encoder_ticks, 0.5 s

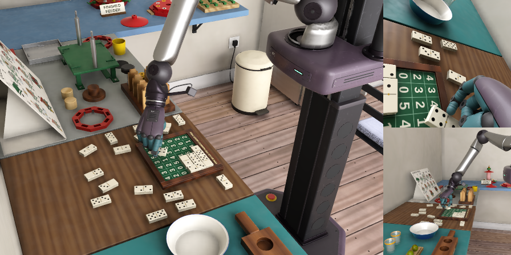R joints 48 75 34 94 16 16 -107, 523 -51 43, 0 1 -100, 58 81 0, 10, tips 18 29 107, 18 64 109, 6 44 64, -10 41 58, -21 40 52. Torso joints 811. Base. Camera 910 896 869, -38 -72 -58, -89 45 3
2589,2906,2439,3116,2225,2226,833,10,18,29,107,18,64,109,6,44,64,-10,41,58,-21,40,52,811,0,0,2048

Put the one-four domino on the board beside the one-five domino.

2930,3079,2584,3449,2236,1606,934,0,18,34,104,19,57,105,6,45,63,-11,42,57,-22,42,51,811,0,0,2048
